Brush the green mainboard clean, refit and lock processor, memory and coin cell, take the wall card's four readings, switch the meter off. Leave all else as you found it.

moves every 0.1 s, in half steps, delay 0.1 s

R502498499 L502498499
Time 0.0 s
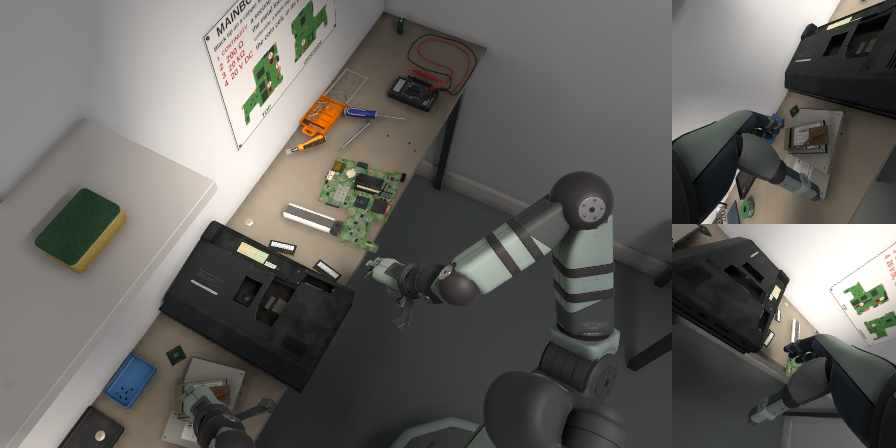C561 R518769361499600501429499571081t513490603i518589604m503590605r489590602e589686362 L437769303500600500570500428081t513510603i518411604m503411605r489410602e462699221

R502494499 L502494499
R502482499e498486501 L502482499e499484502
R502468499e499468502 L502466499e499466502
R502454499e500456500 L502452499e501456502
R504448499e504456499 L504446499e502454501
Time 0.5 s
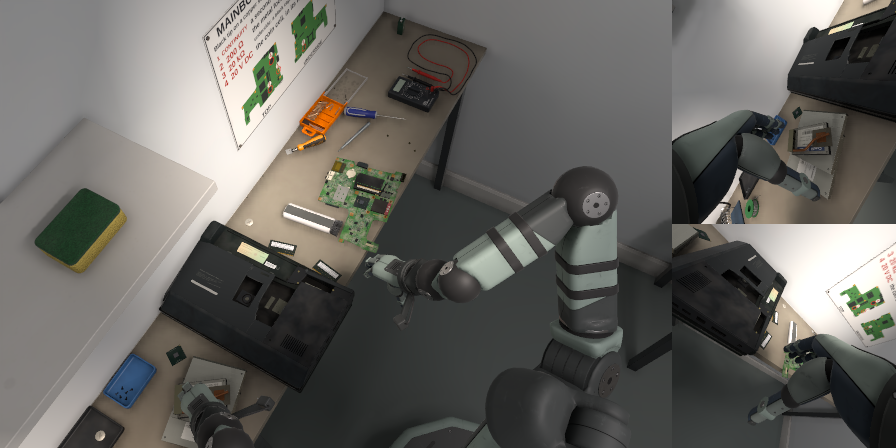C561 R518764361499600501429499571081t513490603i518589604m503590605r489590602e590682362 L437764303500600500570500428081t513510603i518411604m503411605r489410602e462695221

R502448499e504458499 L504448499e502456501
R502456499e500460500 L502456499e501458502
R502460499e496460501 L502460499e499460502
R502460499e497460503 L502460499e497460503
R502458499e497460503 L502458499e499458502
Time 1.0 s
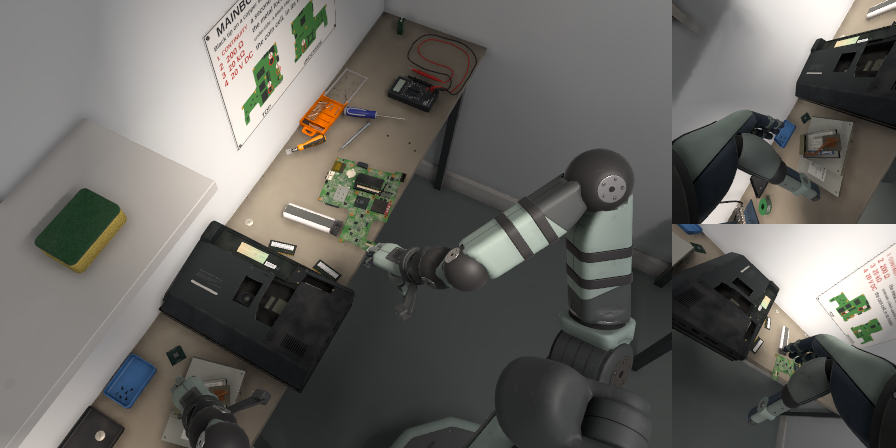C561 R518752361500600501429499571081t513490603i518589604m503590605r489590602e591671361 L437752303500600500570500428081t513510603i518411604m503411605r489410602e463684221

R504458499e499460502 L502458499e499458502
R504464499e495462503 L504462499e497460505
R502478499e491470505 L504476499e495470505
hold
hold
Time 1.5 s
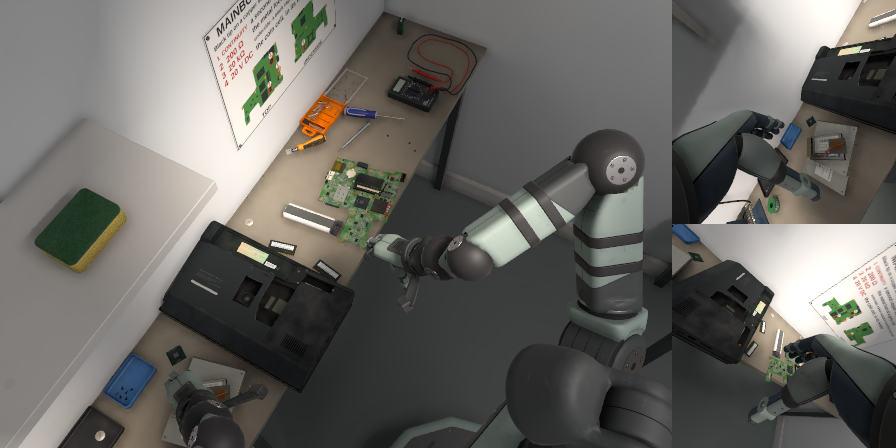C561 R518744361499600501429499571081t513490603i518589604m503590605r489590602e590661362 L437743303500600500570500428081t513510603i518411604m503411605r489410602e462673221

hold
L502496499
hold
B501498501
B504492504
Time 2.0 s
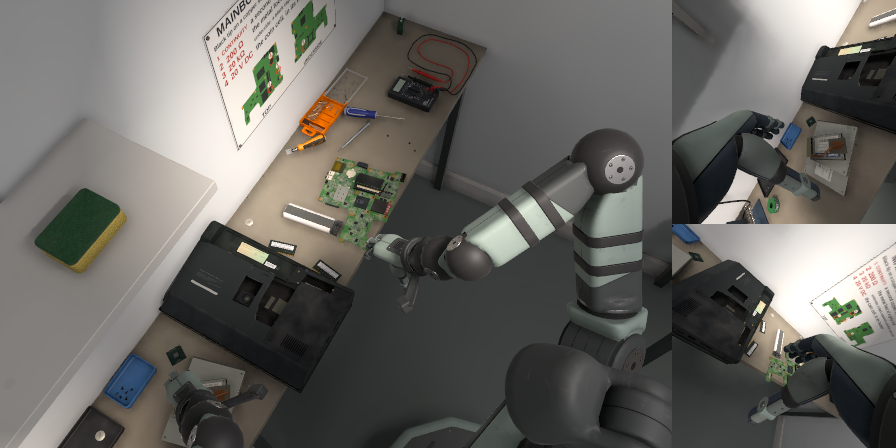C561 R518744361500600501429499571081t513490603i518589604m503590605r489590602e589660362 L437744303500600500570500428081t513510603i518411604m503411605r489410602e462673221

B508483510
B512473515
R506500507 B517464520
B521456524
B524450528
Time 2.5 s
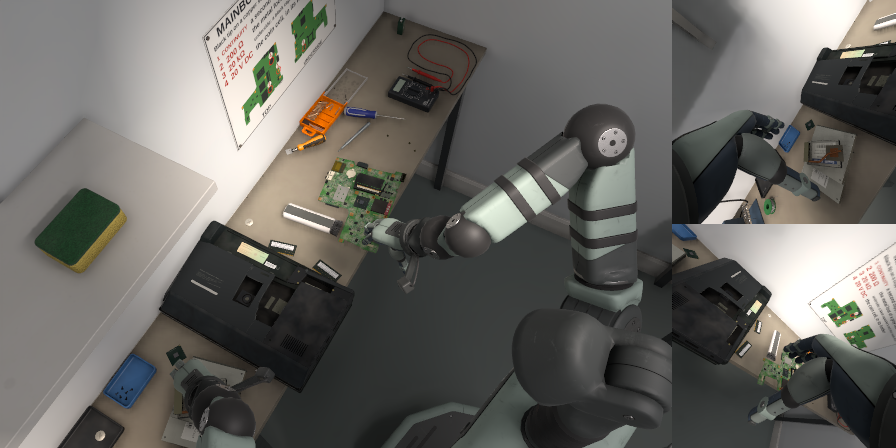C561 R518744372499600501426499567081t513490603i518589604m503590605r489590602e590661374 L440744310500600500573500432081t513510603i518411604m503411605r489410602e468673228

B527445531
B529441534
B530439535
B530438535
B530439534
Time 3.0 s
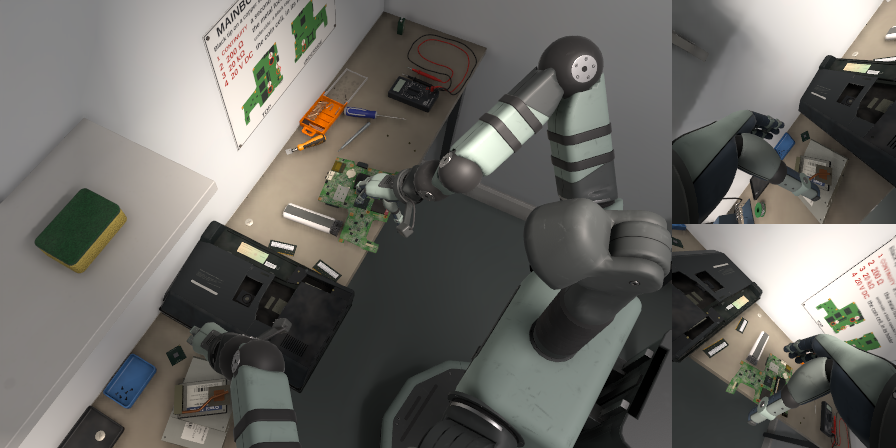C561 R515744397499600501418499558081t513490603i518589604m503590605r489590602e586660406 L445744326500600500581500441081t513510603i518411604m503411605r489410602e483673247

B529441533
B527445531
B525450529
B521456525
B517463521
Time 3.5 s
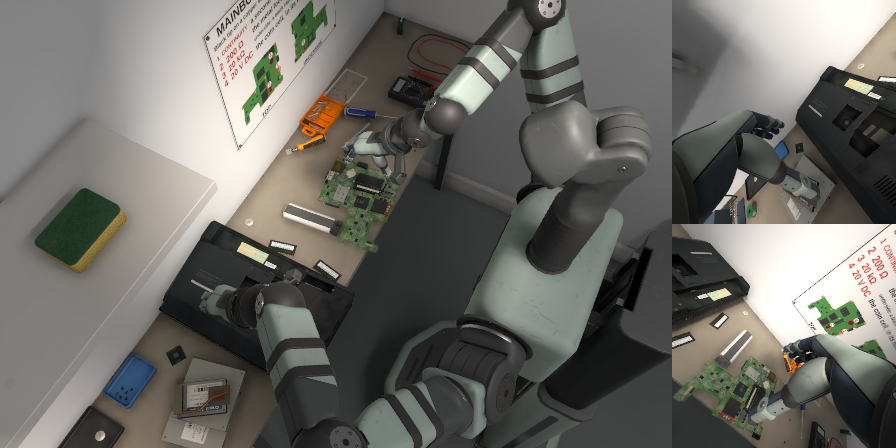C561 R510744421499600500412499548081t513490603i518589604m503590605r489590602e579660439 L449743343500600500587500451081t513510603i518411604m503411605r489410602e495673269

B513472516
B509481511
B504491505
hold
hold
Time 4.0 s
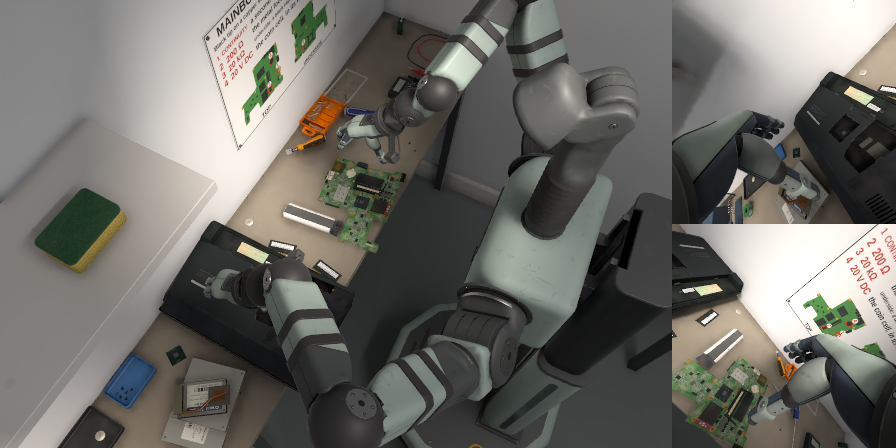C561 R507744430499600500410499544081t513490603i518589604m503590605r489590602e575660453 L450744349500600500589500455081t513510603i518411604m503411605r489410602e500673279

hold
hold
hold
hold
Ri499500500m500492500r500497501
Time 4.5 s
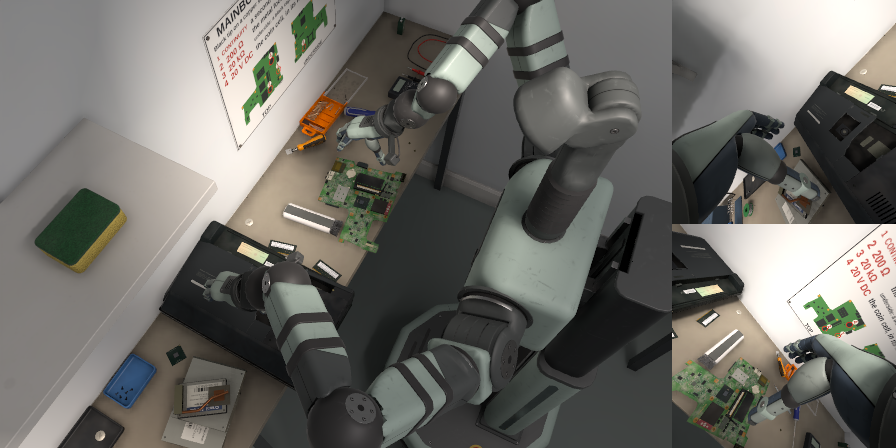C561 R507744429499600500410499544081t513490603i518589604m503590605r489590602e575660453 L449744348500600500589500455081t513510603i518411604m503411605r489410602e500673279

Ri497500500m500471494r500480499
Ri496500500m501453476r501451484
Ri496500500m502458464r502449462
Rm502476467r502467457
hold
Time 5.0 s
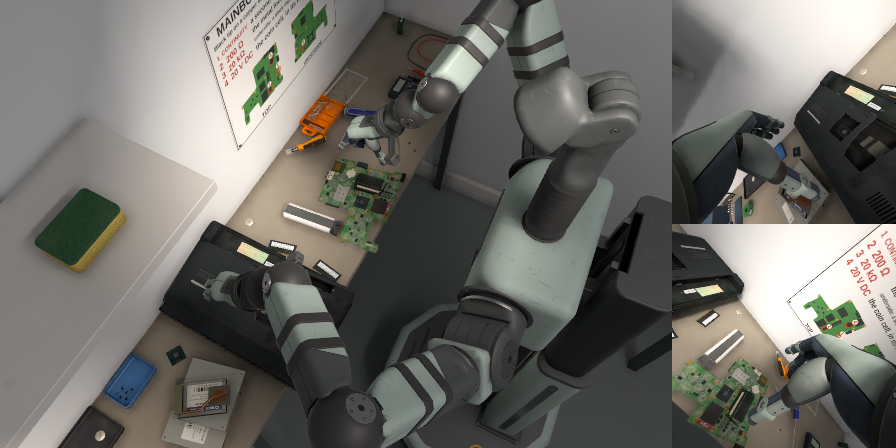C561 R507744429499600500410499544062t513490603i513588604m505540577r491537578e575660453 L449744348500600500589500455081t513510603i518411604m503411605r489410602e500673279

Rm500498493r501499487
Rm500500495r500500495
R503506505496500501500t500502501i500497501 L505502509500504500500t500498501i500502501m500502500r500503500
R504526522489498505500i500498501 L513512534500518500500t500495501i500506501m500506500r500506500
R503550543479496508500t500518504i500482504m500500498r500501498 L521522563501536498500t500491501i500509501m500509500r500509500
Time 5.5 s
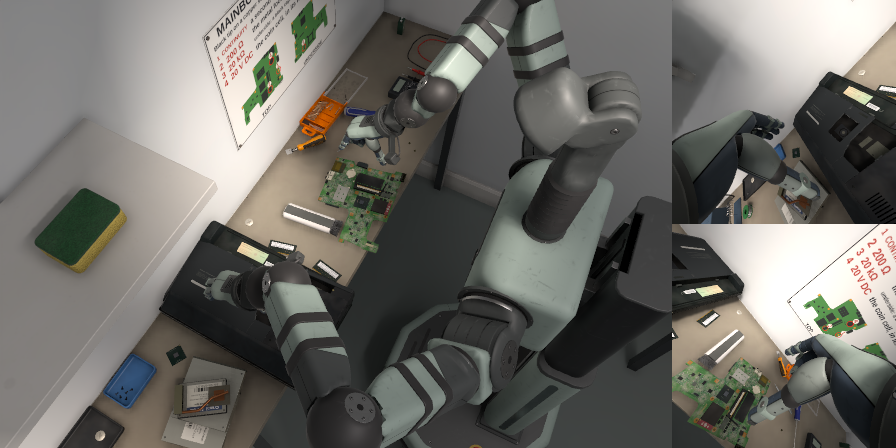C561 R507745430499600499410499544059t513490603i513586605m505537563r491533556e575661454 L450744350500600500588500453081t513509604i518412605m503411605r489412602e500673279

R504572561470494512500t500502500i500499500m500499500r500500499 L526532590501550498500t500490500i500510500m500511500r500510500
R505584571464494514500t500499500i500503499m500500501 L530538604501556498500t500491500i500507500m500507500r500506500
R506590575460494515500t500495499i500508498m500500501r500500501 L533542609501560498500t500482501i500509501m500505500r500506500
R506588575463494516500 L534544605501560496500t500499500i500501500m500501500r500501500
R505588573463494516500 L532546603503560495500t500499500i500502500m500503500r500504500
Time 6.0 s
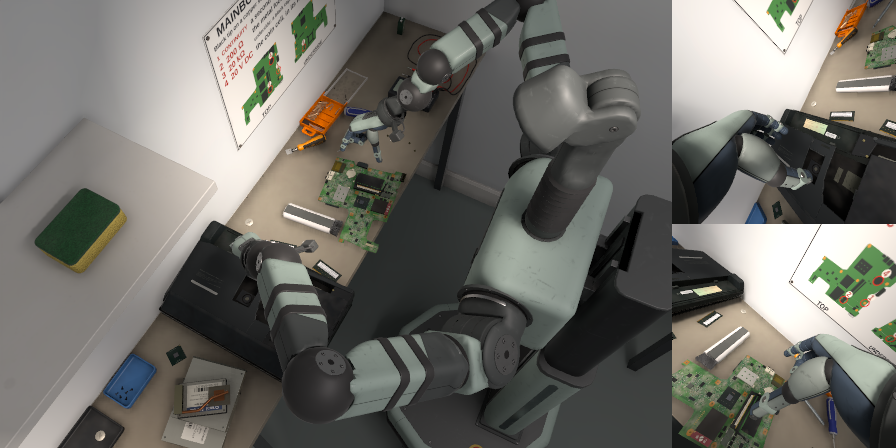C561 R507765446489595469408502539054t513494605i513584605m505537563r491534555e591687477 L457754375503600500556498417055t513492605i518426606m503423605r490423602e492675291

R504584569467494515500 L529552600503558497500t501484498i500509500m500506500e460540581
R503572559471494514500 L528558596503556497500t500502500i500499500m500501500r500501500
R503552543480496510500 L527562594503554497500t500504500i500499500m500501500r500501500
R501526520489498505500 L529564592503552497500i500496499m500499500
L529566592503552497500
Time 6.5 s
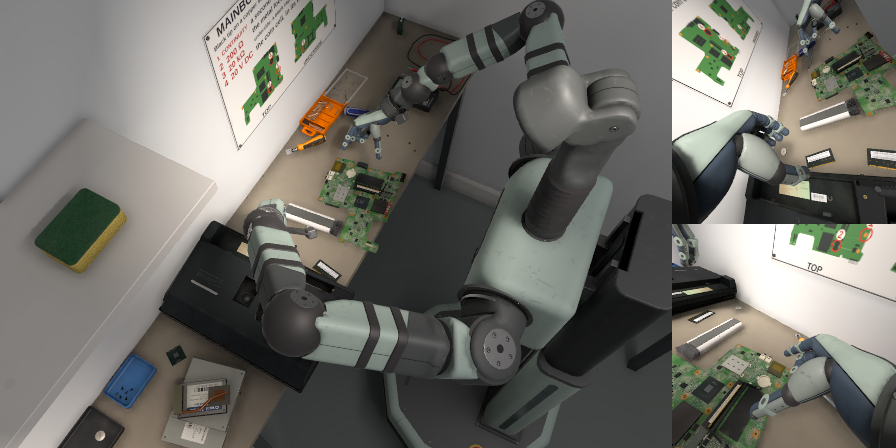C561 R508784461482582446406502535054t513494605i513584605m505537563r491534556e602707482 L465769401506600499507498400053t513492605i518427606m503426605r490426602e483685315

R501496496 L528566590501552498500
L527564584501550498500
L523556572501542498500
L516540552501530498500
L507518525502514499500
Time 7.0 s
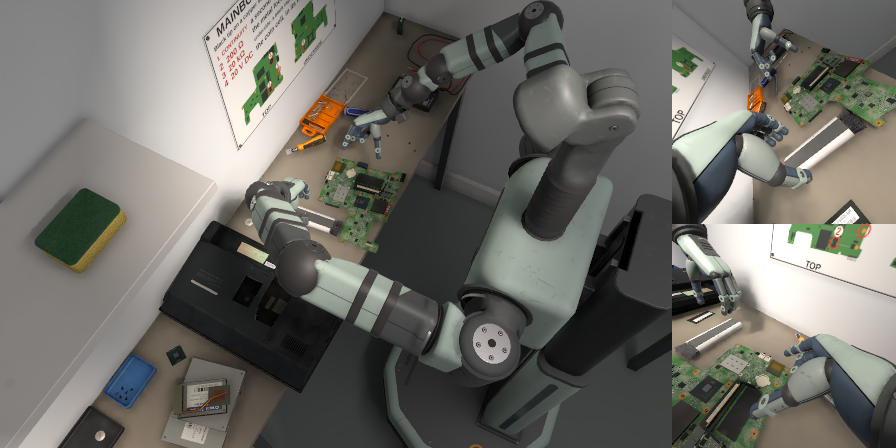C561 R508784461481582445406502535054t513494605i513584605m505537563r491534556e602708482 L472786423508600496464499407056t513495605i518427605m503426605r490426602e484703343

hold
L501498496
L501498496500500500500
hold
hold
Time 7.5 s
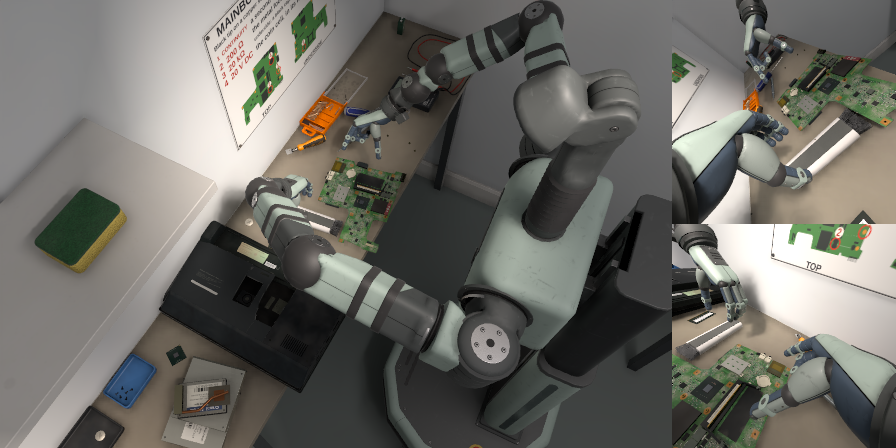C561 R508784461481582446406502535054t513494605i513584605m505537563r491534556e602708482 L473787425508600496460500408056t513495605i518427605m503426605r490426602e485707348

hold
hold
R503496495 L501496496
R503496495 L502496493
hold
hold
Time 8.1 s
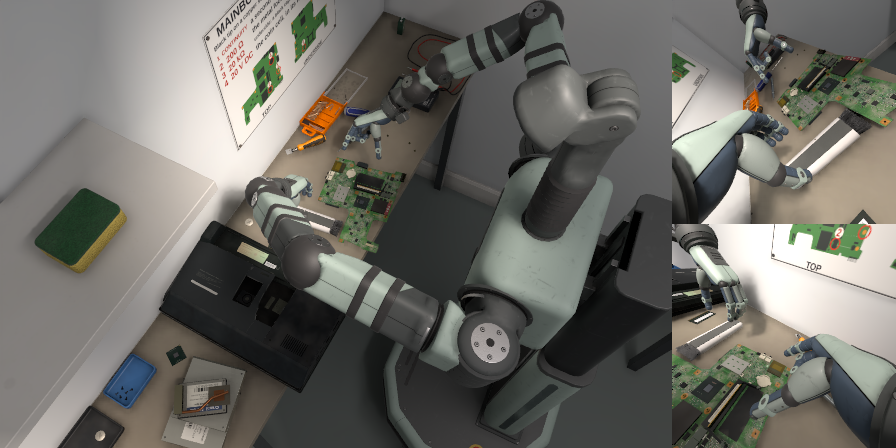C561 R508784461481582445406502535054t513494605i513584605m505537563r491534556e602708482 L473787425508600496460500408056t513495605i518427605m503426605r490426602e485706347

hold
L505524497
L511550495500502500500
L511556493
L507546494
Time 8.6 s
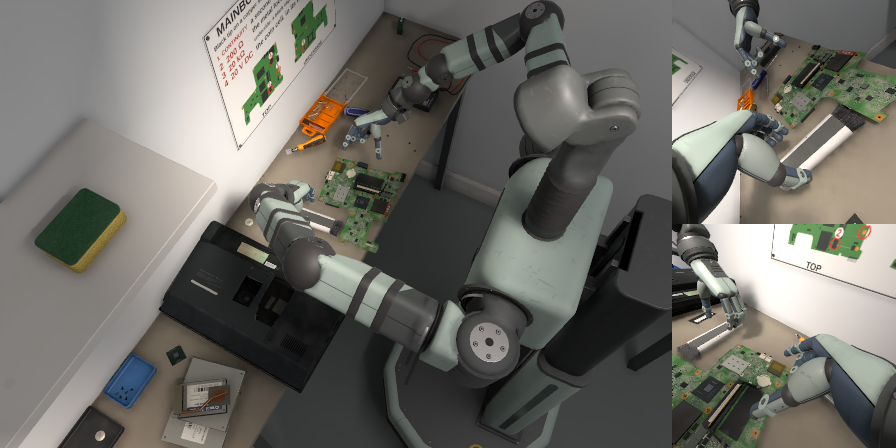C561 R508784461481582445406502535054t513494605i513584605m505537563r491534556e602708482 L474794425508600496460500409056t513495605i518427605m503426605r490426602e485710348

R501498496 L503538497
L501530498
L501518496
hold
hold
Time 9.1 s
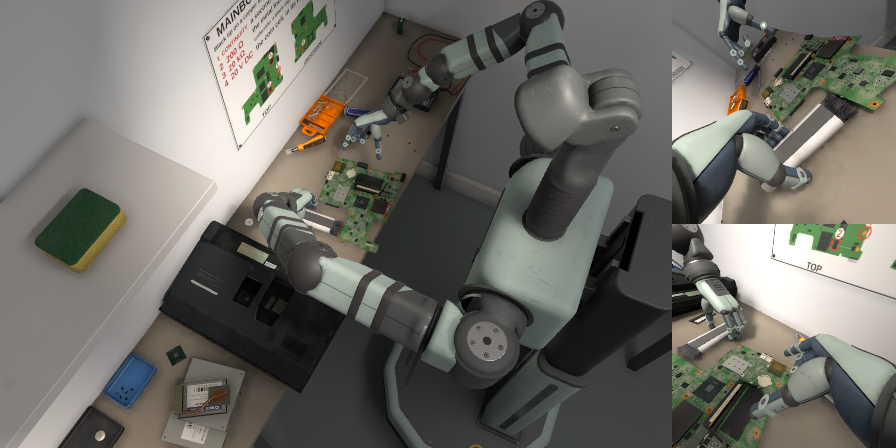C561 R508784460481582446406502535054t513494605i513584605m505537563r491534556e602708482 L474801425508600497459501409055t513495605i518427605m504427604r490426602e486716349

L501508496
hold
Li500503500m499501501r500502500
L500502494t500496500i500506500m500505501r500505500
L500498494t500493500i500509500m500508501r500508500
L500498494t500490499i500506500m500512500r500510500
Lt500490499i500505500m500505500r500505500
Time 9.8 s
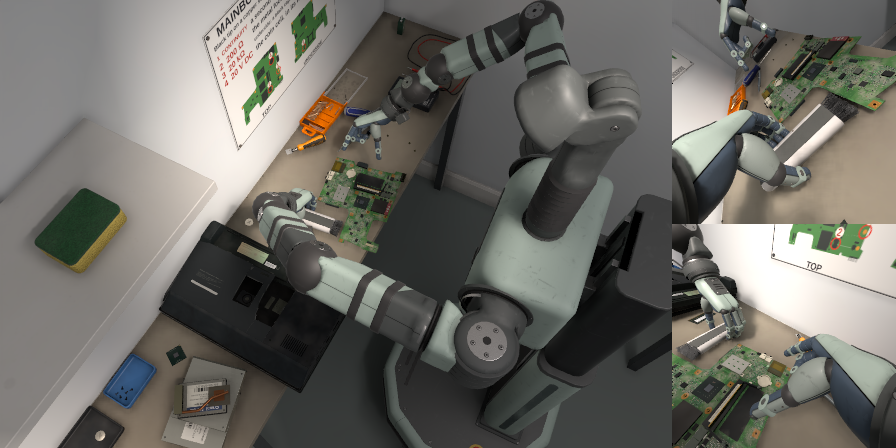C561 R508784461481582445406502535054t513494605i513584605m505537563r491534556e602708482 L474800425508600497459500409046t513491605i518434605m504432605r490432602e486716349

Lt500497500i500504500m500505500r500505500
Lt500492499i500505499m500502499r500501500
L501498498t502470492i500517496m500509498r500504499
Lt505453478i499527491m500514496r500507498
Lt506450473i499529489m500515495r500508498
Lt506450472i499532488m500518494
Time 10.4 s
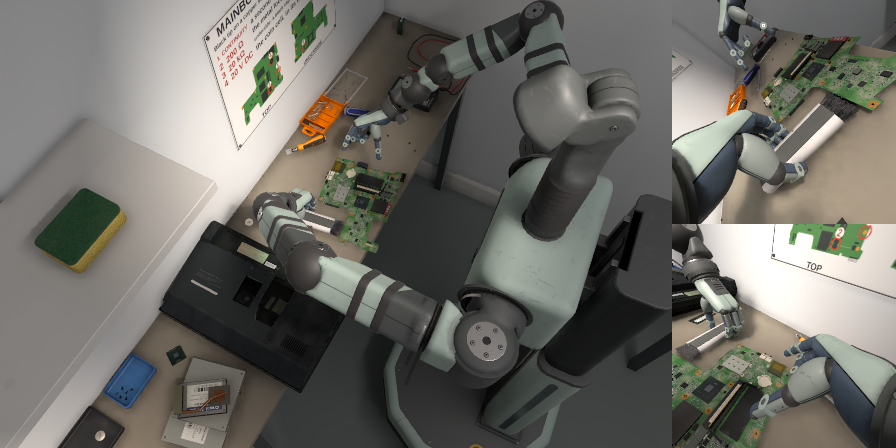C561 R508784461481582445406502535054t513494605i513584605m505537563r491534556e602708482 L474800424508600496459500409036t514485604i517437605m503437605r489437602e486715349

Lt504454476i501531489m501517495r501507499
Lt501459481i501527492m501515496r501506499
Lt499465486i497522494m501512497r501505499
Lt499470491i495516496m500509498r500504500
Lt498479495i499512498m501506499r500502500
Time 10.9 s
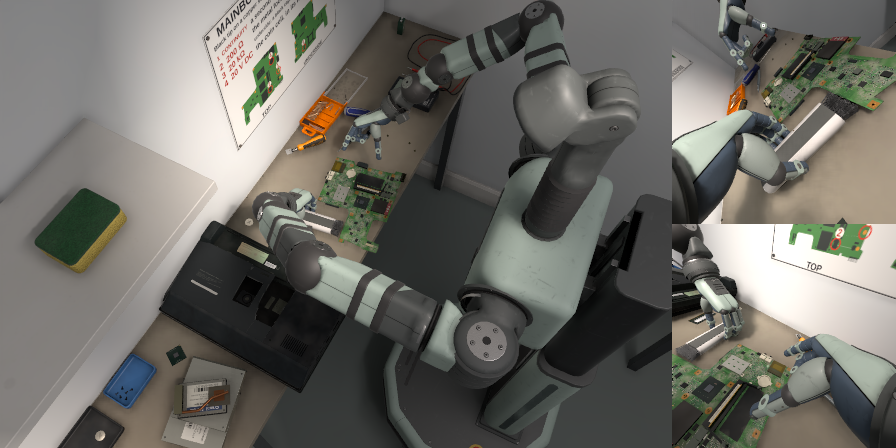C561 R508784461481582445406502535054t513494605i513584605m505537563r491534556e602708482 L474800424508600496459500409036t514486605i518437605m503438605r490438602e486715349

Lt497486497i500508499m500504499
L501494498t497491498i500506499m500503499r500502500
L501470498t498493499i500504499r500501500
L503442497500498500500t499491499
L509414495498490492500t500481497i499509499m501505499r501503499
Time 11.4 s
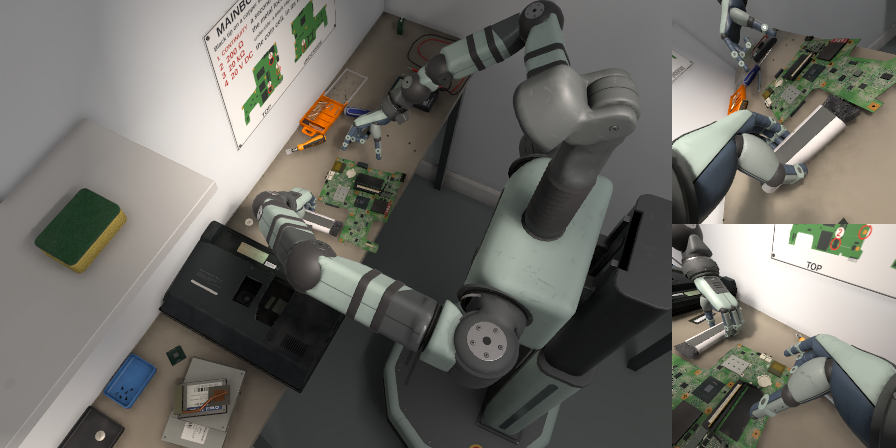C561 R508784461481582445406502535054t513494605i513584605m505537563r491534556e602708482 L474798424508600496459500409038t512488604i518437605m503437605r489437603e485714349

L518404491492478479500t502467491i499516496m501509498r501505499e492448471
L535424484483456461500t505454480i499525492m501514496r501507498e488468464
L552452478475438445500e482496455
L558470476469428438500t504458483i500524492
L556474479466428437500t503463487i500521494m500512497r500505499
